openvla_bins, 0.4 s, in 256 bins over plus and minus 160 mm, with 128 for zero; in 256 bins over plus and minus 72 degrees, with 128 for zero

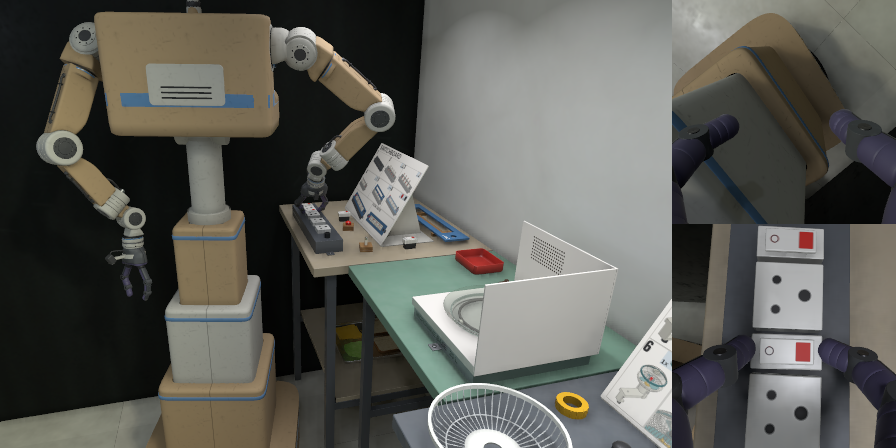R -93 -51 1736, -16 62 77, 96 -8 26, 38, tips 0 -26 145, 0 29 146. L -609 214 1456, 1 99 17, -85 -8 52, 58, tips 0 38 146, 0 -37 147. Base. Camera 1454, 1 -94 -34

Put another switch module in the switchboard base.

128 128 128 128 128 128 101 128 105 134 128 158 138 128 128 128 128 128 128 119 128 128 128 128 128 128 128 128 128
